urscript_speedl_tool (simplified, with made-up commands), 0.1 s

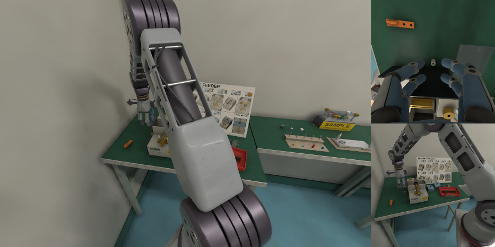R -219 483 660, 0 100 0, 7 0 100, 33, tips 18 -25 147, 18 25 147, -18 24 147, -18 -24 147. Base. Head -50 37. Camera 1388, 0 60 80, 100 0 0

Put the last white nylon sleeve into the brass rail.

speedl(in_tool([0.007, 0.003, 0.130, 0.00, 0.00, 0.00]), a=5)
rq_move(187)
set_thumb([0.000, 0.000, 0.000])
set_index([0.000, 0.000, 0.000])
set_middle([0.000, 0.000, 0.000])
set_ring([0.000, 0.000, 0.000])
set_base([0.000, 0.000, 0.00])
set_head([0.00, 0.00])
